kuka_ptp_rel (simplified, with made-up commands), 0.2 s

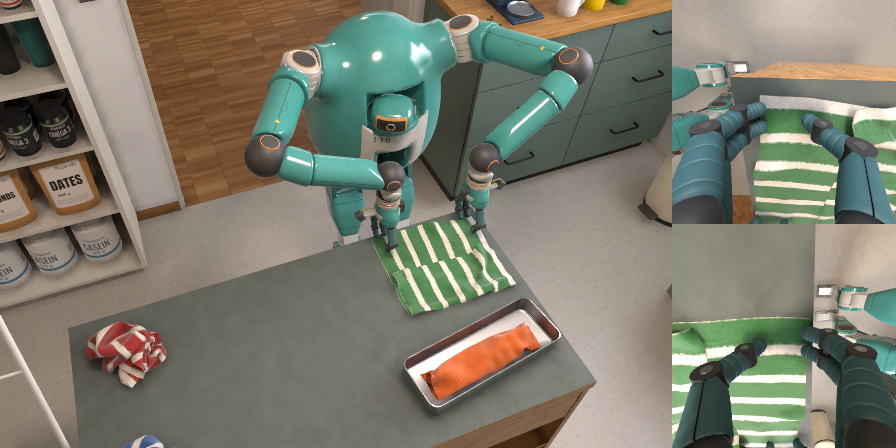R joints 90 54 -90 117 -95 72 83, 375 -125 879, 0 0 -100, -100 2 0, 38, tips 0 -28 145, 12 27 147, -12 27 146. L joints 104 50 -107 113 -87 59 80, 392 117 877, 0 0 -100, 100 -1 0, 38, tips 0 28 145, 12 -27 146, -12 -26 146. Torso joints 483. Base. Camera 1281 -576 2101, -62 22 -76, 34 94 -1

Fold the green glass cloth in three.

R: PTP_REL {A1 -0.28, A2 -0.18, A3 -0.13, A4 -0.25, A5 -0.33, A6 -0.18, A7 -0.06}
R: GRIP(37.7)
L: PTP_REL {A1 -0.24, A2 -0.18, A3 -0.07, A4 -0.22, A5 -0.21, A6 -0.14, A7 0.01}
L: GRIP(38.4)
